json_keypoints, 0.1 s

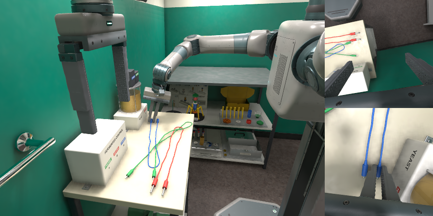R 635 -105 18, 25 -1 -97, 94 24 24, 12. L 538 443 335, 0 0 -100, 0 100 0, 128. Camera 350 751 490, 23 -88 -41, -97 -24 -3
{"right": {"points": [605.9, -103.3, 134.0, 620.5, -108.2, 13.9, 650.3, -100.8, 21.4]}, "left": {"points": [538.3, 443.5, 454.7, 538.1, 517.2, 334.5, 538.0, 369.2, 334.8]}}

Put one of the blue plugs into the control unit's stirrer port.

{"right": {"points": [596.5, -95.1, 157.8, 616.7, -97.0, 39.1, 635.1, -90.7, 43.8]}, "left": {"points": [538.8, 443.2, 454.6, 538.7, 517.1, 334.6, 538.6, 369.1, 334.7]}}
